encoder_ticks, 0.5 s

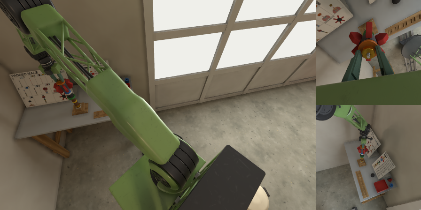R joints -6 56 79 0 45 -129, 1011 107 345, 0 0 -100, -70 -71 0, 37. Torso joints 873. Base. Camera -7 143 1066, 43 -42 -80, -70 -71 0
1975,2687,2946,2050,2559,577,37,873,0,0,2048

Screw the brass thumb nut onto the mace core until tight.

1975,2687,2946,2050,2559,578,24,873,0,0,2048
